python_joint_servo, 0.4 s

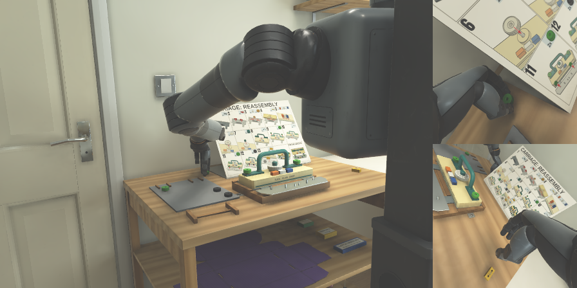R joints 23 66 -22 110 78 -62 -12, 571 -272 123, -1 0 -100, 70 71 -1, 31, tips 17 23 124, 26 70 125, 6 71 125, -13 40 66. L joints 57 40 -64 62 57 -40 24, 755 214 17, 2 1 -100, -97 25 -2, 17, tips 16 -24 124, 25 -60 124, 6 -55 124, -13 -41 62. Torso joints 677. Base. Camera -501 467 356, 96 -23 -18, -24 -97 -4
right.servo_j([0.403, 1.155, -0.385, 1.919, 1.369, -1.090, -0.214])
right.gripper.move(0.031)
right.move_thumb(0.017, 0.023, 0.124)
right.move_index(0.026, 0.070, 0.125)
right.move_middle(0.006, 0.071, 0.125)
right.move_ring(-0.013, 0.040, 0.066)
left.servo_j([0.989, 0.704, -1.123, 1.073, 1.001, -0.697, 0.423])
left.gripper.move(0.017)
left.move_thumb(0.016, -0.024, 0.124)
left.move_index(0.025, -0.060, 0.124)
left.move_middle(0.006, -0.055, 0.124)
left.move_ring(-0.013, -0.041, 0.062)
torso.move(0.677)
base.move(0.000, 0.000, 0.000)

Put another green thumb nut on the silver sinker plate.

right.servo_j([0.402, 1.156, -0.383, 1.922, 1.369, -1.089, -0.213])
right.move_index(0.025, 0.070, 0.125)
left.servo_j([0.983, 0.733, -1.114, 1.123, 0.984, -0.712, 0.446])
left.gripper.move(0.002)
left.move_thumb(0.018, -0.038, 0.121)
left.move_index(0.025, -0.055, 0.123)
left.move_middle(0.006, -0.052, 0.123)
left.move_ring(-0.013, -0.041, 0.058)
